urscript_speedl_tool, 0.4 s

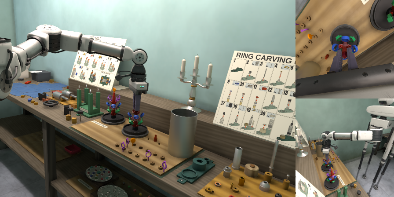R -29 331 1037, 0 100 -1, -35 1 94, 14. Camera 461, 2 27 96, 100 -7 0

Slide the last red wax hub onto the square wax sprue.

speedl(in_tool([0.000, -0.001, 0.000, 0.00, 0.00, 0.00]), a=5)
rq_move(188)
